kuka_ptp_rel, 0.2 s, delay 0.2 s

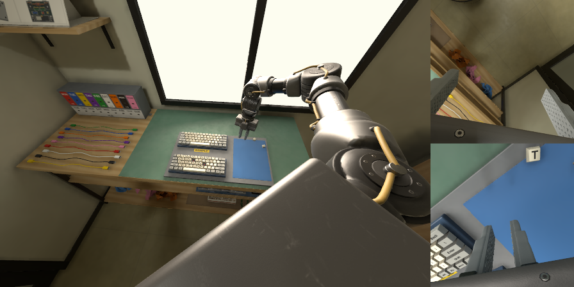R joints 87 56 -111 80 -67 11 -5, 499 -475 860, -7 13 -99, -87 -49 0, 22. L joints -20 136 23 110 -69 38 135, 431 450 1195, 0 0 -100, 0 100 0, 110. Torso joints 772. Head -33 50. Camera 115 -42 1463, 54 -35 -77, -54 -84 0

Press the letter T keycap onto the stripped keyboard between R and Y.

R: PTP_REL {A1 -1.93, A2 0.21, A3 -0.43, A4 -3.58, A5 1.50, A6 1.22, A7 -2.18}
L: PTP_REL {A1 0.04, A2 -0.09, A3 -0.09, A4 -0.03, A5 -0.01, A6 -0.04, A7 -0.12}
